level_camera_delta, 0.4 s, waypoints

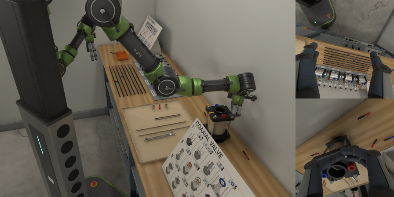R 429 751 989, -1 100 -1, -15 -1 -99, 0, tips 0 -8 129, 12 -1 127, -12 13 131. L -360 644 1492, 0 100 0, -44 0 90, 126, tips 0 75 145, 12 -74 147, -12 -74 147. Base. Camera 1780, 0 55 83, 100 -1 0

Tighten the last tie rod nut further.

R499500497501526500500t500516488i500495496m500481489 L500500500 B500500500
